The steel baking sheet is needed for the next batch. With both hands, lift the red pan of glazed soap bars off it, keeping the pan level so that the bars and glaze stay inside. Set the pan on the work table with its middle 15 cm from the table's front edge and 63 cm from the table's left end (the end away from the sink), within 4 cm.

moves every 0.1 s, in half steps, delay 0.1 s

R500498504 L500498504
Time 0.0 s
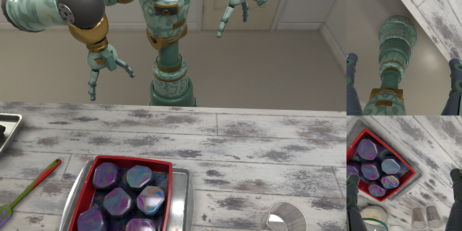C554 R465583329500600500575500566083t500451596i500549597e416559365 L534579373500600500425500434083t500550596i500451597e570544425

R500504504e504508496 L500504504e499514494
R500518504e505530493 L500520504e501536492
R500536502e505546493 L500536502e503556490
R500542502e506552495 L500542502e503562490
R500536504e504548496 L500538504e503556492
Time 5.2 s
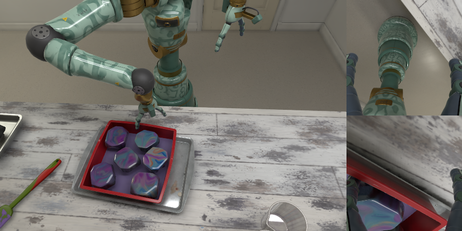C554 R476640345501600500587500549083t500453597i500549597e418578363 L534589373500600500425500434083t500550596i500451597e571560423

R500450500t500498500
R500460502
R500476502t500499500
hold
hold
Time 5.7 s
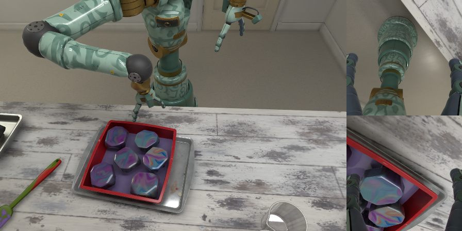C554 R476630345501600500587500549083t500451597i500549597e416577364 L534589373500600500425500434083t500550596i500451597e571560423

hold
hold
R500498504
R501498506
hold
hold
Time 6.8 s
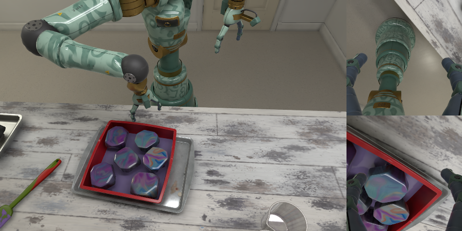C554 R474629343504600499589497546068t500460597i500539597e415577365 L533590370499600497423497436069t500540597i500461597e570560422

R445490451496520478500t500506499i500489499 L457530450477518506500t500493500i500511500
R438490444495522474500t500506500i500488500e464512544 L454536442473520509500t500494500i500511500e484516483
R436490442495524472500t500506500i500488500e470516539 L452540440471520509500t500495500i500512500e475534472
R436490442495524472500t500506500i500488500 L452540440471520509500t500494500i500512500
R436492442495524474500t500507500i500488500 L452544442473522511500t500493500i500512500
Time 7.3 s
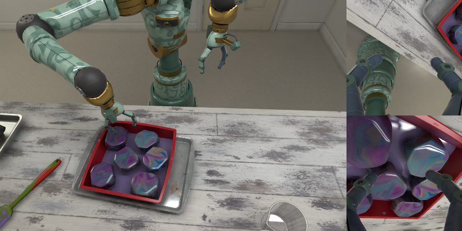C554 R459627329525597493593478528044t500469597i500524597e405579377 L520600355489596475414478453044t500531597i500475597e565566416

R436492442495524474500t500508500i500495500 L454546444473522509500t500493500i500505500
R436494442495524472500t500508500i500495500 L455548446471522509500t500493500i500506500
R436496442495524472500t500512500i500497500 L457552448471522509500t500488500
R436500442495524474500t500504499i500492498e507514493 L459558450471520511500t500492498i500513496
R436504444495522474500t500514495i500477490e512512483 L461562454473520511500t500496500i500502500
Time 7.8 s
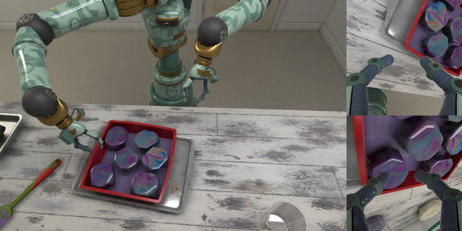C554 R442626312545587481589456509021t500482597i500514597e403581381 L508613339474586456410462479022t500518597i500486597e557578410

R443510447495520474500t500504499i500495499 L468564463475520508500t500493498i500510497
R449516455496520478500t500514495i500485493 L477562472475518507500t500484494i500519490
R460520466496518482500t500497503i500512505 L486554483478514506500t500499501i500496501
R472522477497514486500 L491544493484510506500t500504502
R485520489497510490500t500494503 L496532498490508503500
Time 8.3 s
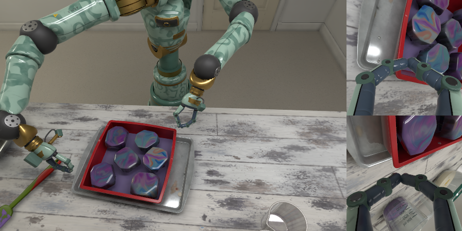C554 R429630299557576469579439496002t500491595i500504594e407582375 L501629330460573444412453502001t500509595i500497594e550592409

R494514499497506494500 L498520502494506503500
L500508504496502502500
hold
hold
hold
hold
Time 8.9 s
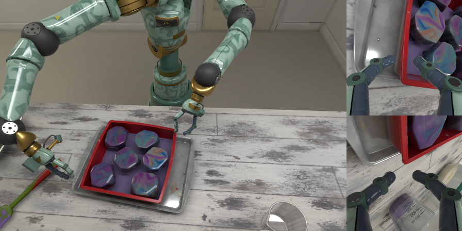C554 R427633298559574466577436494016t500486597i500513597e408582373 L500633330457570443413452507016t500514596i500487597e550596410

hold
R503496506 L501496506
R505496508 L499494506
L501496506
R501496506
L500498504
hold
R504500504 L496502504
R510508503 L490514503
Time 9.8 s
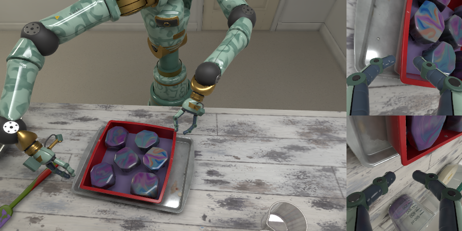C554 R428633298559574466577436494016t500486597i500513597e408582373 L500632330457570443413452507016t500514596i500487597e550596410

R516516502 L484524504
R520522504 L480528504
R522524504498500498500 L480528504500500498500
R522520504 L484526504
R518514502 L486520505
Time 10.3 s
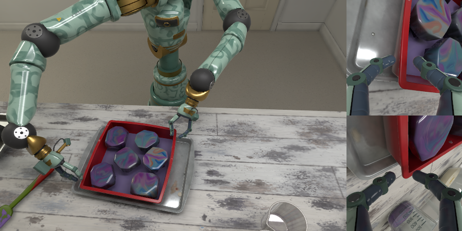C554 R432638298559573466576436494016t500486597i500513597e410582371 L497639330457570443412452507016t500514596i500487597e546599410

R511510505 L492514505
R507504505 L496508504
hold
hold
hold
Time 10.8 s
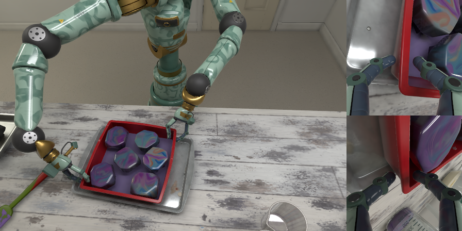C554 R434642297559573466576435494016t500486597i500513597e412581369 L495642330458570443412452507016t500514596i500487597e544601410

hold
hold
hold
R501494506
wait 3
Rt500506500i500495500 Lt500495500i500505500
hold
Rt500506500i500495500 Lt500495500i500505500
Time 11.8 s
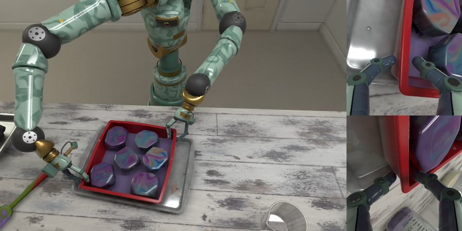C554 R434641297559573466576435494012t500489597i500511597e411581369 L495642330458570443412452507013t500512597i500488597e544601410

Rt500506500i500494500 Lt500495500i500505500
Rt500506500i500495500 Lt500495500i500505500
Rt500505500i500494500 Lt500495500i500505500
Rt500510494i500484491 Lt500500499i500506500
Rt500520485i500470476 L500498504t500488494i500516491
Rt500527475i500464459 Lt500478485i500529476
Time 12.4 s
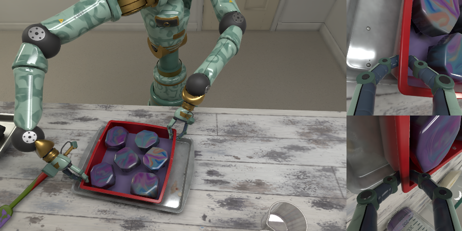C554 R434641297559573466576435494001t500495597i500507598e411581369 L495642330458570443412452507002t500507597i500494598e544601410

Rt500526477i500465461 Lt500471475i500534461
R501492506i500464461 L498496504i500533462
R501488506 L498492504t500471476i500534462
R501484506 L501486506
R501478506 L501478506t500472477i500535461
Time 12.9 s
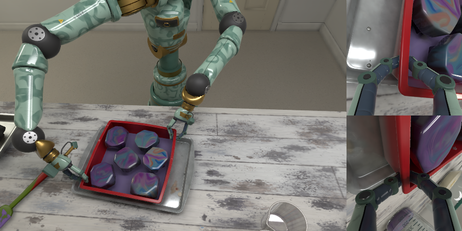C554 R434641297559573466576436494000t500497595i500505597e411582370 L495642330458570443412453507000t500505596i500495597e544601409

R501470506 L501472506
R501466506e494492501 L501468506
R501464508 L501468506
R501466508 L503468506
R501470506 L501470506
